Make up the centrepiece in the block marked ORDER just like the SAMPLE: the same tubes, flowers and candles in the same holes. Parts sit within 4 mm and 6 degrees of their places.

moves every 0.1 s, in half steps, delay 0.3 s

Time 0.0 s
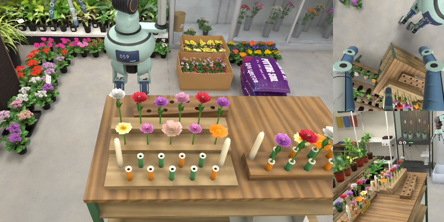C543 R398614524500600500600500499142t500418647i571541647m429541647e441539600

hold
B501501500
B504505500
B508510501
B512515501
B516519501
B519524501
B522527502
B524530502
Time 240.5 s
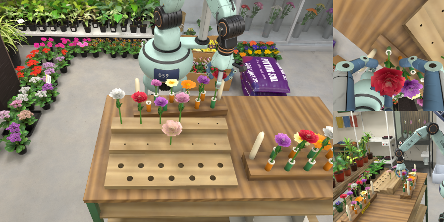C543 R561656465501600506404503471056t500464638i532518638m468518639e525549528

R500498500
hold
hold
hold
R500476500
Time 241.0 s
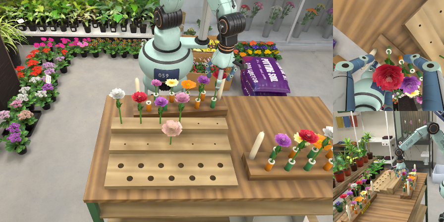C543 R561655465501600506404503471075t500454647i540523646m460523647e525549529

R500450500t500504498i497498498m503498498
R499430502t500504499i495497499m505497499
R497420501t500503498i497498498m503498498
R486430496502498501500t500503499i496497499m503498500
R472448489502496501500t500499500i501500500m499500500
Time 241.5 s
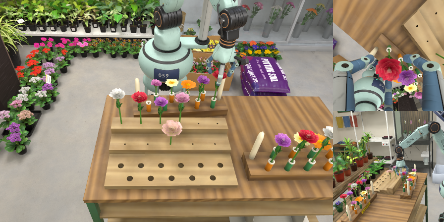C543 R561645465501600506404503471070t500457645i537522645m463521646e523547532

R446470479500494500500t500499499i501501499m499501499
R421484470498492499500i501501500m499501499
R405492467498490499500
R400498464497490501500
R399500462497490501500
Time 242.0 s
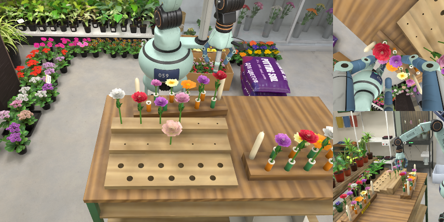C543 R549633461501600506406503467068t500458644i536521644m464521645e518545535

R399502462497490501500
R399502462497490501500
R400504464499492502500
R398504463499492502500
R397504461497490501500
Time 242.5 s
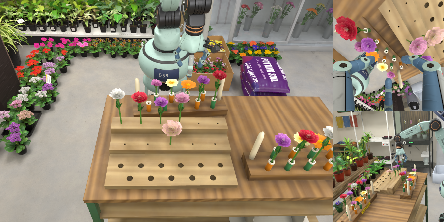C543 R522633451501600504409503458068t500458644i536521644m464521644e511545532

R399502462497490501500
R401502462496490503500
R401504462496490503500
R400504464497492501500
R398506463497492501500
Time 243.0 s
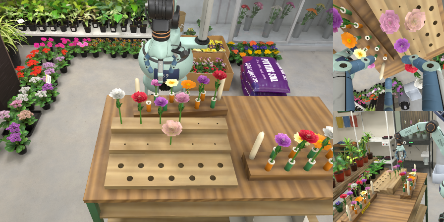C543 R493633441501600503413502450068t500458644i536521644m463521644e503550524

R401508462497490501500
R412510466497492501500
R429510473497494501500
R453512482499494502500
R474514490
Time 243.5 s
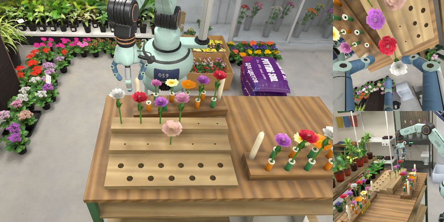C543 R467635431501600501418501443068t500458644i536521644m463521644e492559513

R489510495
hold
hold
R500500500
hold
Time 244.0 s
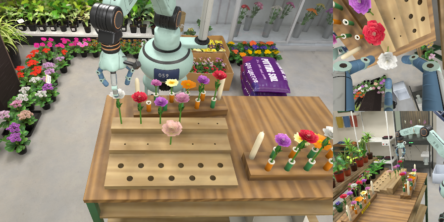C543 R459638428500600501419501441068t500458644i536521644m463521644e489563509

hold
R499510502
R497522501
R497538501
R497552501
R497556501
R500552500t500504497i497499496m503498496
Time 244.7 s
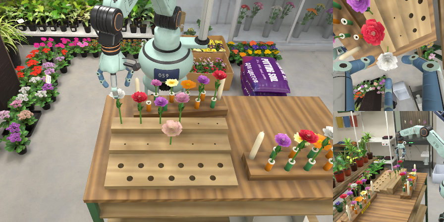C543 R459641428500600500419500441068t500458644i536521644m463521644e488563509

R500542500t500504499i497498499m504498499
R500532500t500503498i497498495m504498495
R500520500t500504494i497498494m504498494
R500512500t500504494
Rt500503498i499499500m501499500
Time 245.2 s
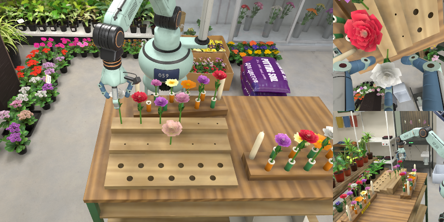C543 R458655429500600501419501441062t500461642i534519642m466519642e487566506

Rt500502501i498499501m502499501
Rt500501500i495497496m505497496
Rt500509494i491495494m509495494
Rt500509494
Rt500509496i493496498m507496498
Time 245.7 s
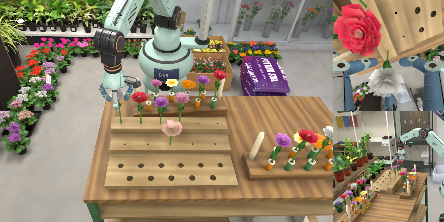C543 R458657429500600500419500441053t500465638i530517639m470517638e487566506

Ri495497499
Rt500500501i496498500
Rt500493501i497499498m503498498
Rt500503500i499499500m501499500
Rt500505499
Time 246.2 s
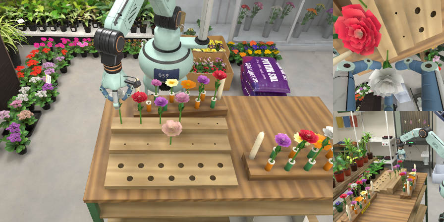C543 R458657429500600500419500441030t500476633i520511633m480511633e487566506

Ri500500501
Rt500506499i495498500m505498500
Rt500511500i496498500m504498500
Ri496497500m504498500
Rt500497500i496497500m504497500
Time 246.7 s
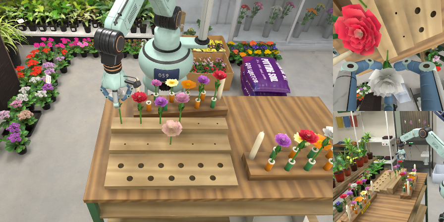C543 R458657429500600500419500441026t500478633i518510633m482510633e487566506

Ri501500500m504497500
Rt500496499i499500500m502499500
Rt500506498i497499498m502499498
Rt500508498
Rt500505500i496498500m502499500
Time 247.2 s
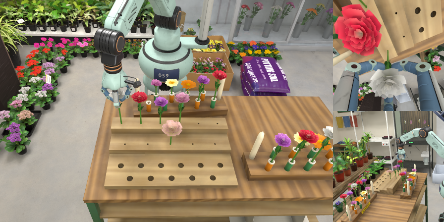C543 R458657429500600500419500441017t500480633i514508633m488507633e487566506

Rt500499500i500499500m501500500
Rt500499500i498498499m503498499
Rt500500499m503498498
Rt500502499i497499498m503498498
hold
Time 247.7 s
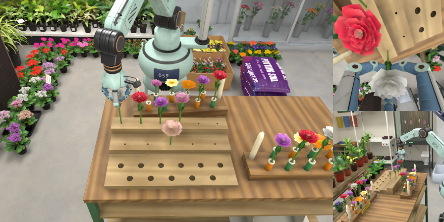C543 R458657429500600500419500441012t500485632i512507633m489507632e487566506

hold
R500480500
R500460500i498499499
R500450500
R500446500
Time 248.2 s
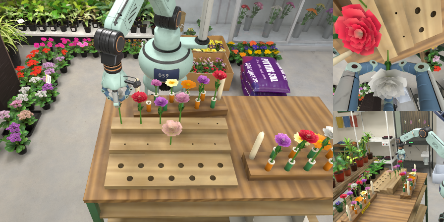C543 R458657429500600501419501441010t500485632i511507632m490506632e487566507

R500444500
R500442500
R502440501
R504438506500498500500
R517450521
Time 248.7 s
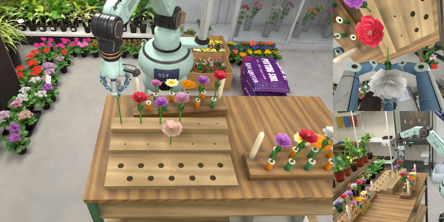C543 R458642428500600500419500441010t500485632i511507632m490506632e488563509

R534464536500498500500
R555478552500496500500
R573488561500496500500
R585494559500496500500
R592498554500494500500
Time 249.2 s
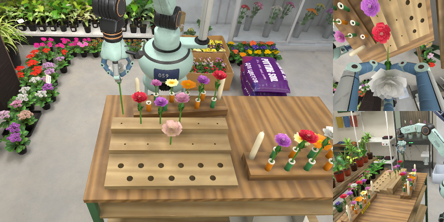C543 R464629434500600500420500440010t500485632i511507632m490506632e493554518

R595500547501494498500
R598500541501496498500
R598500537503496499500
R596500536503494499500
R598502535501494498500
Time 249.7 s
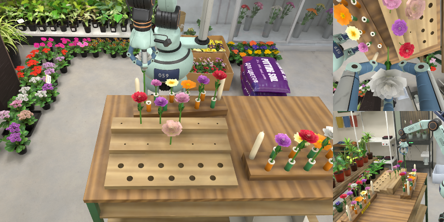C543 R488628449500600499423499436010t500485632i511507632m490506632e504544535

R594502535
R584506533501496498500
R566508529
R543512518501498498500
R522512510
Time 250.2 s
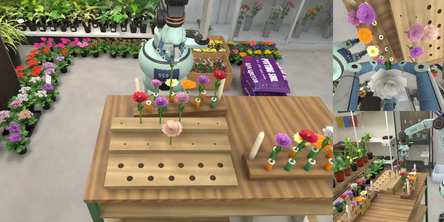C543 R515628458499600500426499433010t500485632i511507632m490506632e510541543

R509508504
R504504502
hold
hold
hold
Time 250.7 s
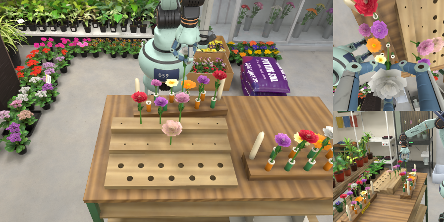C543 R523631462500600500427500432010t500485632i511507632m490506632e511541544

R500510500
R500520500
R500522500498498499500
R500518500
R500514500
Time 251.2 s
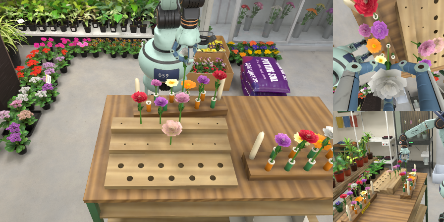C543 R523633462500600500427500432010t500485632i511507632m490506632e511541544

R500512500
R500512500
R500514500
R500518500
R500522500
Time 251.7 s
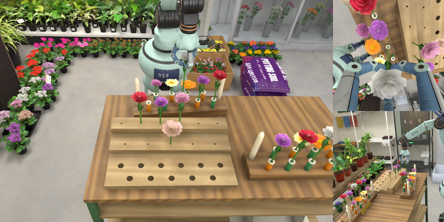C543 R523637462501600500428500431010t500485632i511507632m490506632e511541543

R501530498
R502536496502500501500
R501542494504500502500
R501544494505500503500
R501540494504500500500
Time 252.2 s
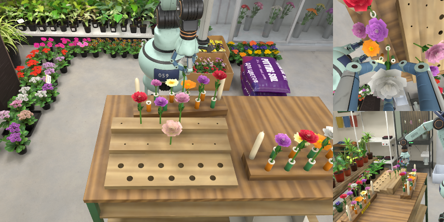C543 R523645462500600500428500431010t500485632i511507632m490506632e511543539

R501532494504500500500
R499522497
R500514500
hold
R500504500
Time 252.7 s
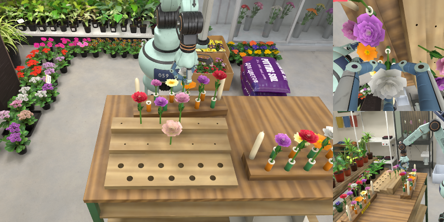C543 R524654460499600504427503431010t500485632i511507632m490506632e512546532

hold
hold
hold
Rt500501500i499499500
R500498500t500500499i499500500m501500500
Rt500498500i502501500m498501500
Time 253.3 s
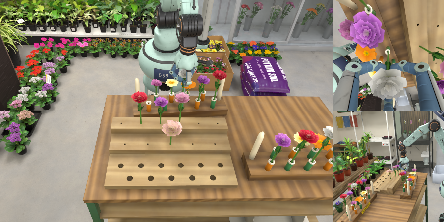C543 R523655461499600504427503431010t500485632i511507632m490506632e513546531

R500498500t500499500i501501500m499500500
R500496500t500497500i503502500m497501500
Rt500499500i501500500m499500500
Rt500491501i508504500m491506500
Rt500494500i507504500m490506500
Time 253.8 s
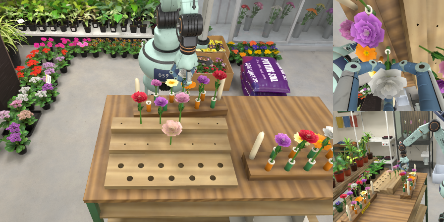C543 R523655461499600504427503431013t500484632i512507632m489506632e513546532

Rt500495501m493505501
Rm497502501
Ri501500501
Rt500495500i505503500m496502500
Rt500493500i506503500m494503500
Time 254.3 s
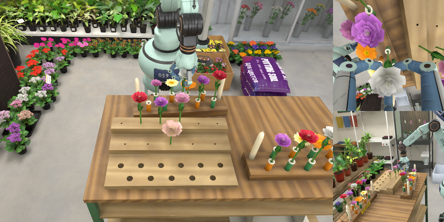C543 R523655461499600504427503431031t500477633i520512632m480512632e512546532

Rt500494500i505503500m495503500
hold
Rt500496502i507504506m493504506
R500492500t500493506i507504507m493504507
R500486500t500494505i506503505m494503505
R500486500t500488512i510506510m490506510
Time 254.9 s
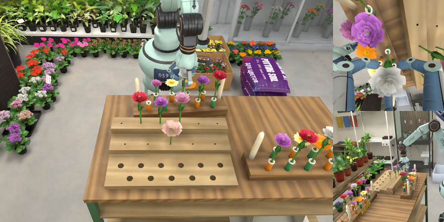C543 R523655461499600504427503431043t500470633i525515632m474515633e512546532

R500488500t500490509m492505508
hold
hold
hold
hold
